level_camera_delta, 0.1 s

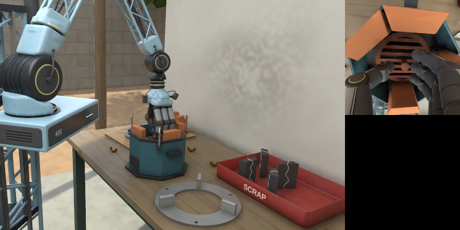R -40 423 1316, 4 100 -8, 57 -9 -82, 35, tips 0 -30 175, 30 28 178, 0 28 178, -30 28 178. Base. Camera 576, 1 26 97, 100 -5 0

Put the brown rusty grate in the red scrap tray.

R501518500501500500492t500504500i500495499m500496500r500495500 B500500500
